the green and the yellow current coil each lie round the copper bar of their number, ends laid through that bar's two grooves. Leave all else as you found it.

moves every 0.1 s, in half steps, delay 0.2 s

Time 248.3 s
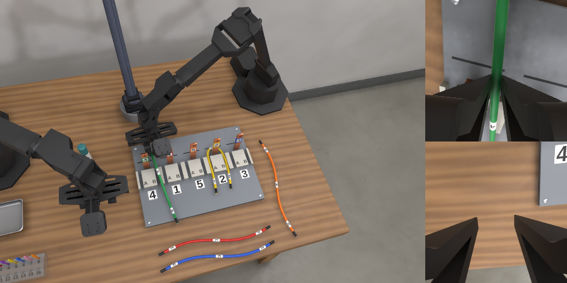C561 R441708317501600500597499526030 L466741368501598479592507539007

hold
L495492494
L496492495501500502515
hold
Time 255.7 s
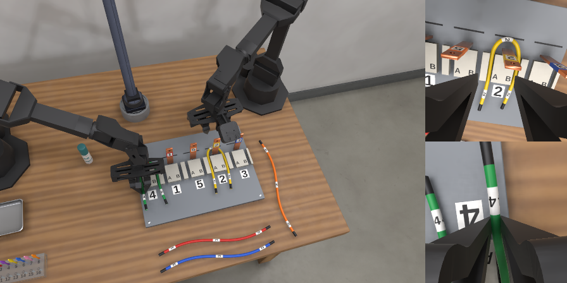C561 R461741338508596472403500475007 L513709374503600499593498537030

R509510496511498499500
hold
hold
hold
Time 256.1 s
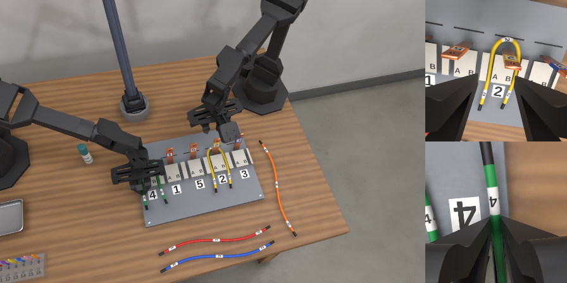C561 R461744338506597477404500473007 L513709374503600499593498537030

R513490498500502496519
hold
R512488497
R510488497500500496500
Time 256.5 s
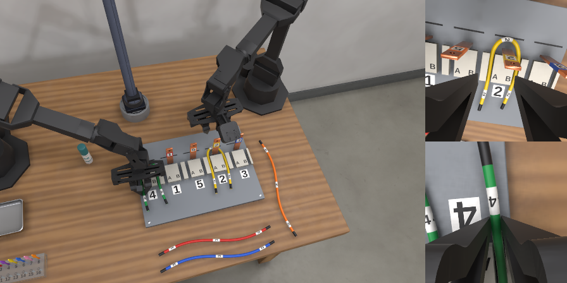C561 R461744338507597477404500473017 L513709374503600499593498537030

R510486497
R507470501519502502500
R507446510542502509524
R509442533561500515500
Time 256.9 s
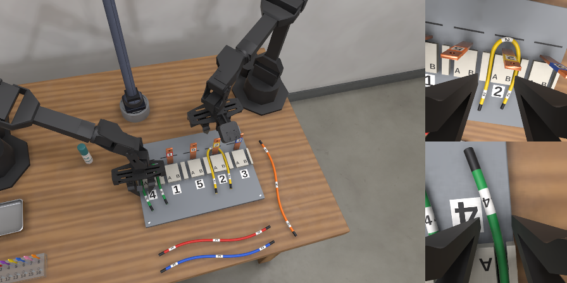C561 R461744339506598479404500473026 L513709374503600499593498537030

R514452562568496516500
R518472584567494515500
R519486591562494513500
R516506570546496509500
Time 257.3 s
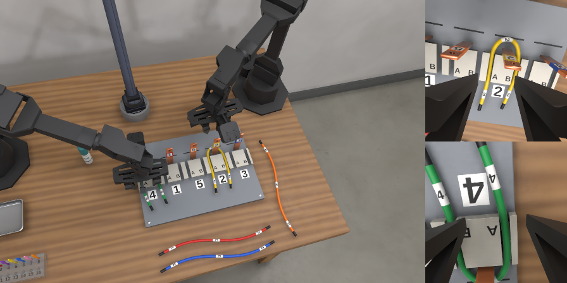C561 R462738346496599512404500471050 L513709374503600499593498537030

R509522542
R506514526513500498500
R506494522503500492500
R503484521
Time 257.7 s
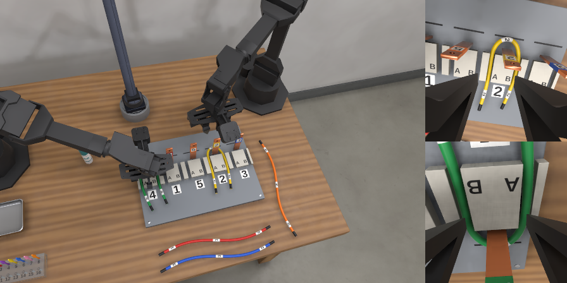C561 R463741356491595531405501470050 L513709374503600499593498537030

R504478518
hold
hold
R511430490497502493500
R519388465493506490516
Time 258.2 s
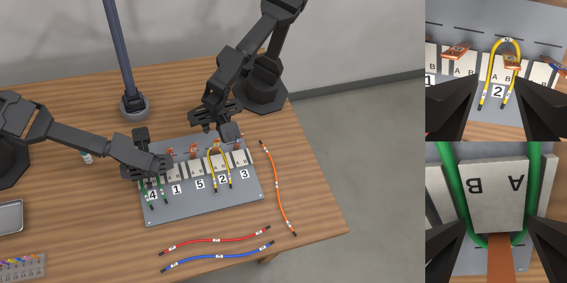C561 R463742356492595531404502471050 L513709374503600499593498537030

R525364428484508490500
R531356394474508488500
R532358376466506485500
R530372377464506486500
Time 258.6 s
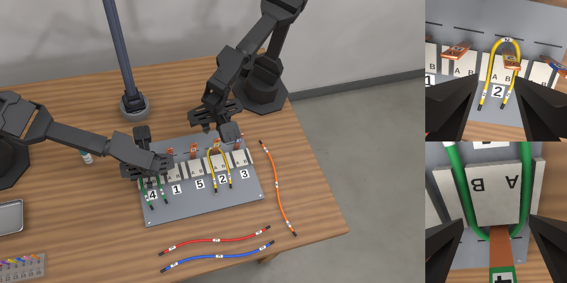C561 R464734351492596527404499473063 L513709374503600499593498537030

R521406410473504491500
R512446446
hold
hold
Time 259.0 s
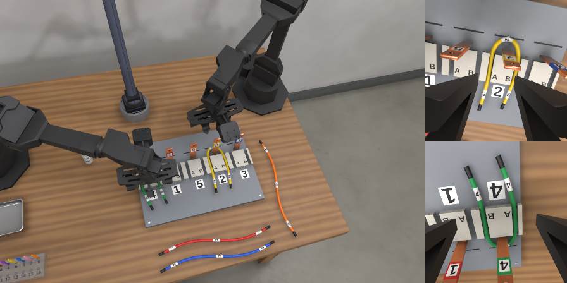C561 R468717333497599511403500475066 L513709374503600499593498537030

hold
hold
hold
hold
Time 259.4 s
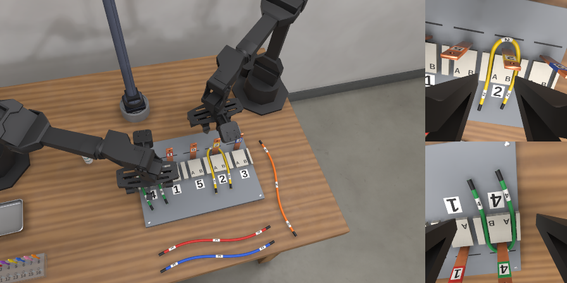C561 R469716333497599510403500475066 L513709374503600499593498537030

hold
hold
hold
hold
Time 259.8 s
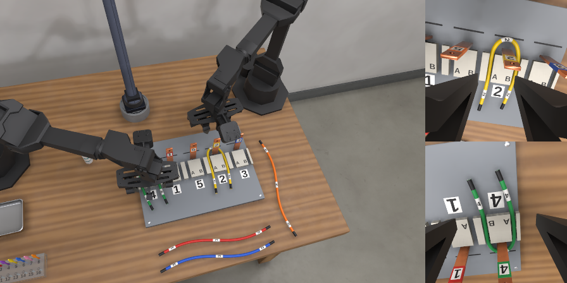C561 R469716333497599510403500475066 L513709374503600499593498537030

R503486496
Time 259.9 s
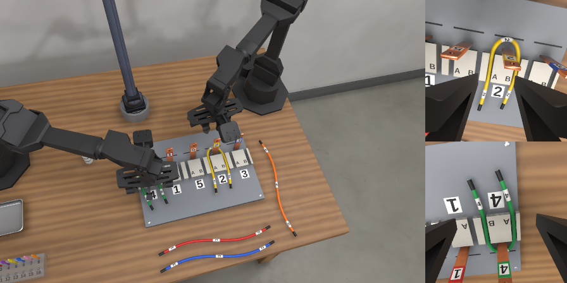C561 R469716333497599510403500475066 L513709374503600499593498537030

done
